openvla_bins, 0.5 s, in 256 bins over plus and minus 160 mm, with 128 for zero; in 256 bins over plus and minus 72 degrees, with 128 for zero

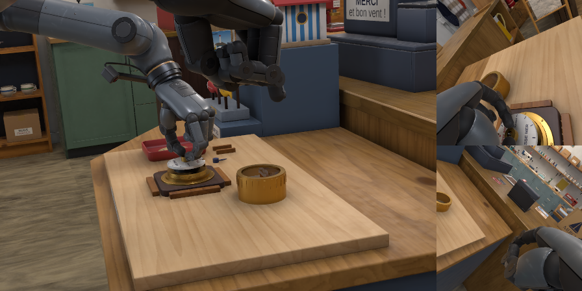R 14 -32 532, 14 94 31, 80 -29 53, 0, tips 35 77 95, 30 110 120, 6 40 65, -13 38 60. L -53 22 1038, 6 96 27, -75 -14 65, 4, tips 17 -31 107, 25 -59 109, 6 -45 64, -14 -43 57. Camera 1195, -7 -96 -26

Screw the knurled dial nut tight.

128 128 128 128 128 128 0 128 128 128 128 128 128 128 128 128 128 128 128 127 129 125 133 223 153 1 128 128 128 128 128 128 128 128 128 128 128 128
